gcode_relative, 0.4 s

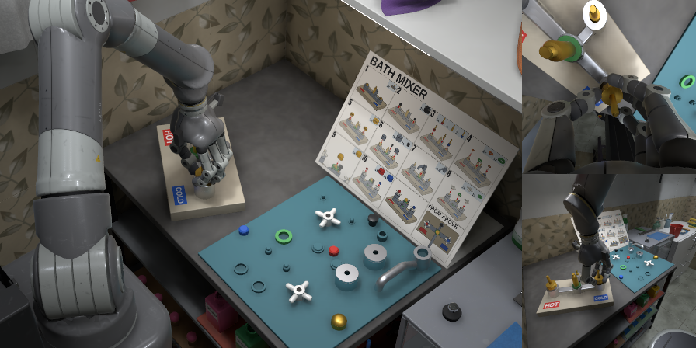R 519 318 95, 2 -6 -100, 25 -96 6, 31, tips 0 -23 175, 30 6 172, 0 31 179, -30 8 173. Base. Camera -219 -719 1343, 47 53 -71, 75 -66 0

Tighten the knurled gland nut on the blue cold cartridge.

G91 G1 X0.0 Y0.0 Z0.0 A-0.2 B0.0 C-3.0 S16.7
